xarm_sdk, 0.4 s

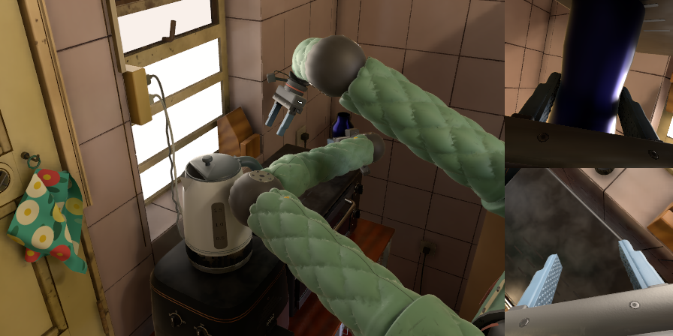R 881 -381 190, 23 45 -86, 89 -46 0, 69. L 737 -547 117, 73 -59 -34, 63 78 0, 64. Camera 109 688 800, 55 -67 -50, -79 -62 -3
right.set_servo_cartesian([880.5, -380.9, 190.1, -179.7, -30.4, 62.4])
right.set_gripper_position(530)
left.set_servo_cartesian([737.0, -546.5, 117.0, -180.0, 69.9, 141.1])
left.set_gripper_position(498)

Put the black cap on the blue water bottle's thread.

right.set_servo_cartesian([943.1, -317.4, 144.9, -180.2, -29.0, 64.1])
left.set_servo_cartesian([736.9, -546.6, 117.1, -179.7, 70.0, 141.4])
left.set_gripper_position(422)
